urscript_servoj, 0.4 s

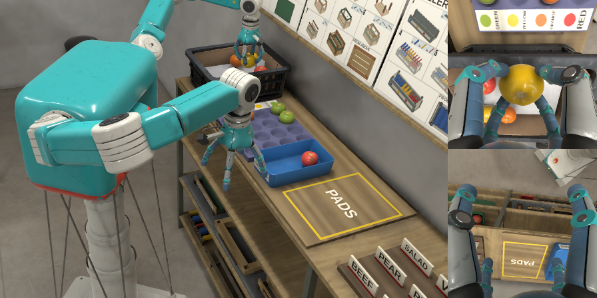R joints 111 57 -84 96 -64 92 151, 449 -178 285, 0 0 -100, 0 100 0, 126, tips 0 -73 123, 72 0 123, 0 72 123, -72 0 123. L joints 50 116 -53 103 -71 84 -94, 323 588 208, 1 6 -100, -14 -99 -6, 47, tips 0 30 123, 30 0 123, 0 -31 123, -31 0 123. Torso joints 455. Base. Camera 640 -1132 1011, -18 80 -57, 97 25 4
servoj([1.9348, 0.9968, -1.4631, 1.6709, -1.1129, 1.6031, 2.6357]) # right
rq_move(0) # right
set_thumb([0.000, -0.073, 0.123]) # right
set_index([0.072, 0.000, 0.123]) # right
set_middle([0.000, 0.072, 0.123]) # right
set_ring([-0.072, 0.000, 0.123]) # right
servoj([0.8698, 2.0331, -0.9179, 1.7925, -1.2374, 1.4607, -1.6340]) # left
rq_move(159) # left
set_thumb([0.000, 0.030, 0.123]) # left
set_index([0.030, 0.000, 0.123]) # left
set_middle([0.000, -0.031, 0.123]) # left
set_ring([-0.031, 0.000, 0.123]) # left
set_torso([0.455])
set_base([0.000, 0.000, 0.0000])

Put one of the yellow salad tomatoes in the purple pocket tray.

servoj([0.9106, 1.7488, -0.8364, 1.8060, -1.4054, 1.5525, -1.3678]) # left
rq_move(190) # left
set_thumb([0.000, 0.021, 0.121]) # left
set_index([0.018, 0.000, 0.119]) # left
set_middle([0.000, -0.018, 0.119]) # left
set_ring([-0.018, 0.000, 0.119]) # left
set_base([0.000, 0.000, -0.0002])
